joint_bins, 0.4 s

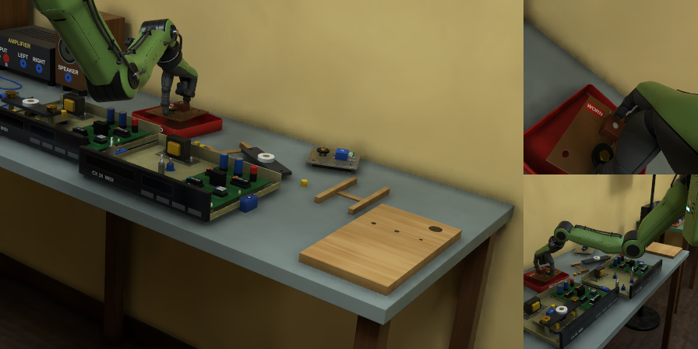R joints 29 15 72 -68 22, 636 -321 44, -1 0 -100, 90 -43 -1, 46, tips 15 6 125, 14 87 126, 6 45 63, -10 43 56. Torso joints 749. Base. Camera -1375 -689 682, 93 7 -37, 10 -99 8

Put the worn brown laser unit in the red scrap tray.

127 126 111 148 126 81 127 128 128 129 128 128 128 128 128 128 128 128 128 128 128 128
